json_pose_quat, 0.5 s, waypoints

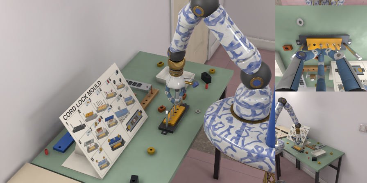R 401 -45 91, 1 0 -100, 49 87 1, 2, tips 0 -9 146, 7 4 147, -9 5 147. Base. Camera -198 1341 1209, 41 -71 -57, -88 -46 -5
{"arm": {"position": [0.401, -0.045, 0.091], "rotation": [0.004, 0.255, 0.967, 0.003], "gripper": 0.002, "thumb": [0.000, -0.009, 0.146], "index": [0.007, 0.004, 0.147], "middle": [-0.009, 0.005, 0.147]}, "base": [0.000, 0.000, 0.000]}

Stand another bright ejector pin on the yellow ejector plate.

{"arm": {"position": [0.400, -0.046, 0.083], "gripper": 0.000, "thumb": [0.000, -0.005, 0.144], "index": [0.000, 0.001, 0.143], "middle": [-0.002, 0.001, 0.143]}}
